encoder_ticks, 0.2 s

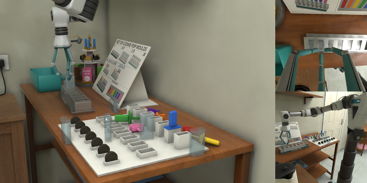R joints 66 32 -69 60 -114 88 27, 643 -215 103, -1 -5 -100, -100 3 0, 16, tips 0 -17 199, 14 9 200, -9 5 198. Torso joints 525. Base. Camera -843 -681 419, 97 8 -25, 8 -100 0
2795,2411,1265,2736,747,3047,2356,16,0,-17,199,14,9,200,-9,5,198,525,0,0,2048

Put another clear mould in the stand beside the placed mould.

2787,2408,1263,2726,743,3035,2352,1,1,-8,197,5,-1,196,-6,3,197,525,0,0,2048
